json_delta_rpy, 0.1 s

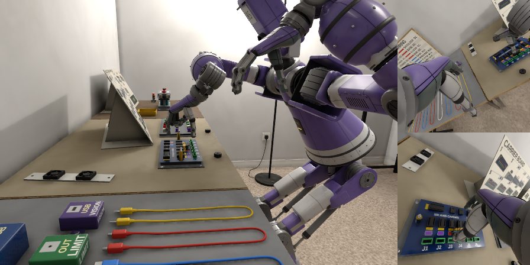R 525 98 80, 0 -1 -100, 91 -41 0, 51, tips 15 1 125, 15 91 126, 6 43 75, -10 40 66. L 348 367 259, 0 0 -100, -100 0 0, 96, tips 15 12 123, 21 -106 124, 4 -106 125, -13 -107 122. Base. Camera 565 965 317, -11 -96 -26, -99 12 1

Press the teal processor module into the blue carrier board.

{"right": {"position": {"x": -2.7, "y": -1.3, "z": -3.2}, "rotation": {"roll": 0.2, "pitch": -0.1, "yaw": 3.7}, "grip": 0.41, "thumb": {"thumb_x": -0.1, "thumb_y": 3.1, "thumb_z": 0.1}, "index": {"index_x": 0.0, "index_y": -4.2, "index_z": 0.0}}}
